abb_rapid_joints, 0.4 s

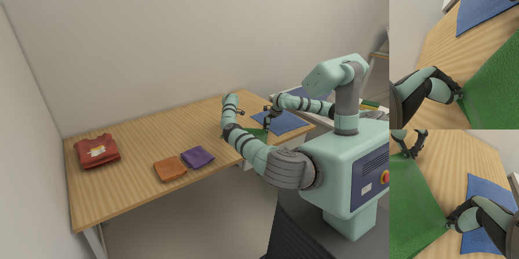R joints 69 52 -43 106 97 -114 127, 556 -151 806, -25 33 -91, 84 -40 -37, 0, tips 13 32 105, 18 43 106, 5 43 105. L joints 94 15 -48 40 82 -80 14, 708 -7 805, -4 20 -98, -70 69 17, 0, tips 15 -31 105, 18 -44 106, 4 -42 104. Torso joints 131. Base. Camera -200 691 1523, 74 -38 -55, -48 -88 -4
T_ROB_R: MoveAbsJ [68.6,52.5,-43.3,106.3,96.7,-114.1,127.0], vmax, fine, tool0;
T_ROB_R: g_MoveTo 0.0;
T_ROB_R: Set_thumb [12.6,32.0,104.9];
T_ROB_R: Set_index [18.2,43.5,105.6];
T_ROB_R: Set_middle [5.1,43.1,105.2];
T_ROB_L: MoveAbsJ [93.8,15.4,-48.4,40.1,81.8,-79.6,14.3], vmax, fine, tool0;
T_ROB_L: g_MoveTo 0.0;
T_ROB_L: Set_thumb [14.8,-31.0,104.7];
T_ROB_L: Set_index [18.2,-43.9,106.0];
T_ROB_L: Set_middle [3.6,-42.4,103.9];
Set_torso [130.7];
Set_base [0.0,0.0,0.0];

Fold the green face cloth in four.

T_ROB_R: MoveAbsJ [68.6,52.5,-43.3,106.6,96.7,-114.2,127.2], vmax, fine, tool0;
T_ROB_R: Set_thumb [17.6,66.7,84.6];
T_ROB_R: Set_index [14.9,20.4,92.8];
T_ROB_R: Set_middle [4.1,32.1,98.2];
T_ROB_L: MoveAbsJ [93.4,16.0,-48.4,41.6,81.8,-80.1,15.2], vmax, fine, tool0;
T_ROB_L: Set_thumb [17.6,-65.5,84.9];
T_ROB_L: Set_index [14.6,-19.1,91.8];
T_ROB_L: Set_middle [4.6,-34.5,98.6];
Set_base [-0.1,0.0,0.0];
